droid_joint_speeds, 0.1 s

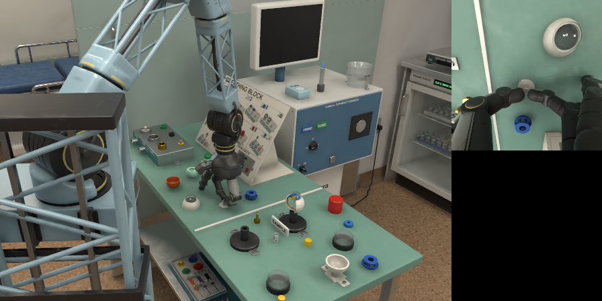R joints 46 42 2 128 -8 11 -63, 411 -346 18, 0 -1 -100, 90 44 -1, 4, tips 0 -16 158, 30 110 169, 0 12 160, -30 112 167. Torso joints 617. Base. Camera -779 -287 790, 89 -4 -45, -5 -100 0

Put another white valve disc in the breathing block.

[0.00, 0.00, 0.00, 0.00, 0.00, 0.00, 0.00, 1.00, 0.000, 0.000, 0.000, 0.000, -0.025, 0.011, 0.000, 0.000, 0.000, 0.000, -0.016, 0.007, 0.000, 0.000, 0.000, 0.00]
